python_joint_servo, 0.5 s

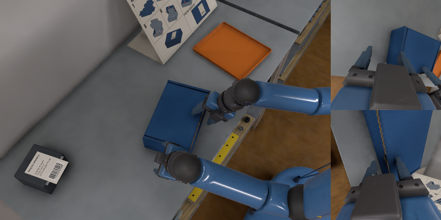R joints -44 20 88 -11 -79 -69, 523 153 868, 48 20 -86, 79 33 52, 55. L joints 29 3 109 24 -87 2, 519 358 872, 55 -15 -82, 34 -86 39, 76. Torso joints 661. Base. Camera 205 636 1818, 38 -37 -85, -74 -67 -4
right.servo_j([-0.765, 0.343, 1.537, -0.192, -1.375, -1.209])
right.gripper.move(0.055)
left.servo_j([0.509, 0.061, 1.905, 0.413, -1.521, 0.037])
left.gripper.move(0.076)
torso.move(0.661)
base.move(0.000, 0.000, 0.000)

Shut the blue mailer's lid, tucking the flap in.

right.servo_j([-0.755, 0.344, 1.654, -0.179, -1.480, -1.258])
right.gripper.move(0.014)
left.servo_j([0.525, 0.050, 1.997, 0.411, -1.594, 0.045])
left.gripper.move(0.074)
